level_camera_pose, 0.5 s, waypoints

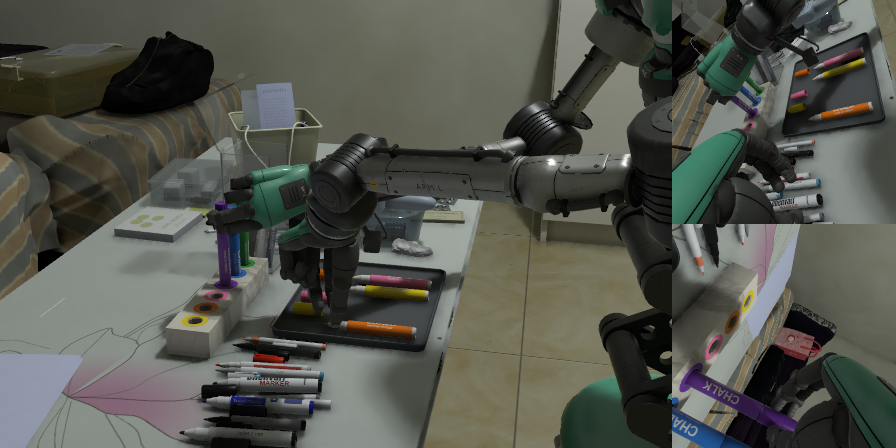R -153 420 1166, -80 31 52, -54 3 -84, 12, tips 15 35 124, 23 62 126, 6 63 125, -10 43 56, -22 42 51. L -6 440 916, 0 100 1, 31 2 -95, 24, tips 15 -28 124, 24 -67 125, 6 -66 125, -10 -41 66, -22 -39 60. Base. Camera 1016, 0 35 94, 100 0 0
R462605541420531552446503416012t500500500i500500500m500500500r500500500l500500500 L499610479500600501531502405024t500500500i500500500m500500500r500500500l500500500 B500500500

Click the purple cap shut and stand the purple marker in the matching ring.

R462608541421531552446503416000t501510497i499495499m500494498 Ll500500499
